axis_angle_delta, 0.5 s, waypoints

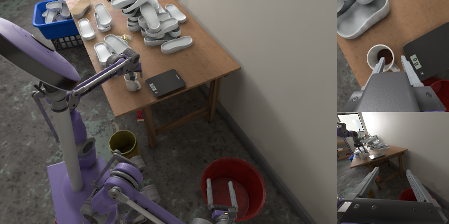R 420 -342 830, 44 88 -16, 85 -47 -24, 80. L 357 447 757, 11 32 -94, 93 -36 -1, 47. Camera 124 -573 1775, 23 55 -80, 90 -43 -4

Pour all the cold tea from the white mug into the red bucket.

right position: 0.0 0.0 0.0; rotation: 0.32 -0.95 -0.02 0.5
left position: 0.3 0.8 -2.4; gripper: 3.6
